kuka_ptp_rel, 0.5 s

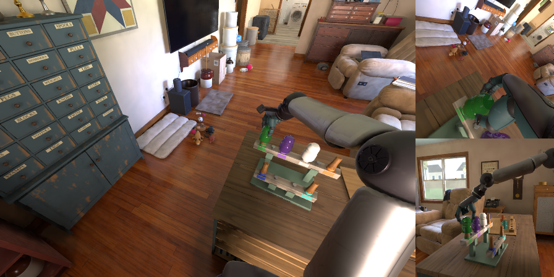R joints 1 33 21 77 -9 36 -5, 659 171 241, -1 -1 -100, 92 40 -1, 40, tips 13 20 124, 24 75 125, 7 75 125, -10 43 56, -22 42 51. Torso joints 625. Base. Camera 17 188 735, 66 30 -69, 41 -91 0

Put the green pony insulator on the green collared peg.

PTP_REL {A1 -26.13, A2 7.77, A3 -26.39, A4 -11.63, A5 -14.36, A6 25.57, A7 63.44}
GRIP(25.9)
